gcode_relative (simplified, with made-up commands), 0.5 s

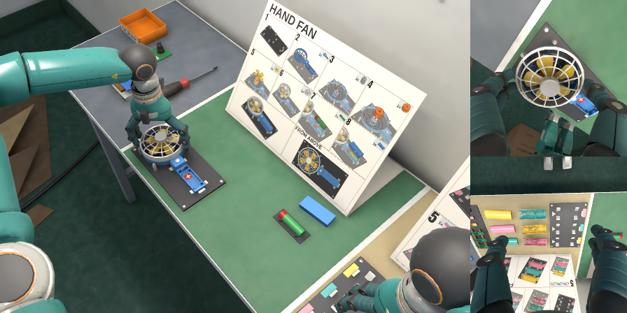R 423 -118 214, 0 0 -100, 0 100 0, 126, tips 0 -75 146, 12 74 147, -12 74 147. L 453 514 49, 0 0 -100, 61 -79 0, 105, tips 0 63 145, 12 -59 146, -12 -58 146. Base. Camera 190 -123 814, 37 49 -79, 76 -65 -5

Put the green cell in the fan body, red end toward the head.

T2 G91 G1 X1.5 Y-5.7 Z32.9 A0.0 B-0.1 C0.5 S91.9
T2 M100 (thumb) 0.0 -16.1 0.2
T2 M100 (index) 0.0 9.8 0.2
T2 M100 (middle) 0.0 10.7 0.2
